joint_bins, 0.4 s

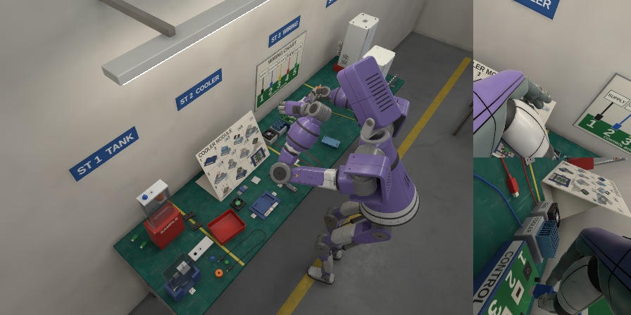R joints 23 59 -5 79 -67 43 56, 517 -439 90, 70 -14 -70, 26 96 7, 5, tips 16 32 125, 16 59 126, 7 45 63, -10 43 56. L joints 90 8 -40 130 39 -112 115, 428 -84 460, 17 -78 -60, -95 -30 12, 96, tips 15 12 123, 21 -106 124, 4 -106 125, -13 -107 122. Torso joints 465. Base. Camera 157 1031 1454, 29 -56 -78, -89 -45 -1

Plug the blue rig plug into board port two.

133 128 122 124 124 131 123 0 128 128 128 128 128 128 128 128 129 128 127 129 128 128 128 128 128 128 128 255 128 128 128 128 128 128 128 128 128 128 128 128 128 128 128 128
